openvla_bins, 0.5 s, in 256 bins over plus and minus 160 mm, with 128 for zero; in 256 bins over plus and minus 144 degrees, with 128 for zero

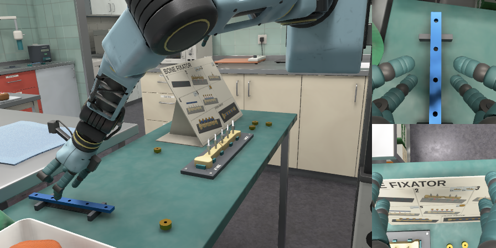R 24 -307 1191, -45 73 52, 50 -28 82, 112, tips 19 -66 131, 19 66 131, -19 66 131, -19 -66 131. L -283 136 725, -54 72 44, 35 -29 89, 36, tips 19 26 110, 19 -26 110, -19 -29 131, -19 29 131. Base. Camera 1239, -5 -96 -29

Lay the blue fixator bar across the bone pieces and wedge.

128 128 128 128 128 128 255 128 128 128 128 128 128 128 128 128 128 128 128 129 128 130 128 128 128 82 128 128 128 128 128 128 128 128 128 128 128 128 128 128 128
